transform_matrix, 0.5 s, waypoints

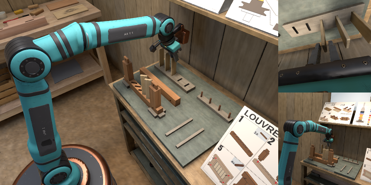R 828 17 157, 34 0 -94, 0 100 0, 22. Base. Camera 246 -649 771, 33 64 -70, 84 -54 -9
matrix: -0.939 0.003 0.343 0.828 0.004 1.000 0.000 0.017 -0.343 0.001 -0.939 0.157; gripper: 0.022
base: 0.000 0.000 0.000

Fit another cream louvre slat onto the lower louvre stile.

matrix: -0.939 0.003 0.343 0.828 0.004 1.000 0.000 0.017 -0.343 0.001 -0.939 0.161; gripper: 0.000
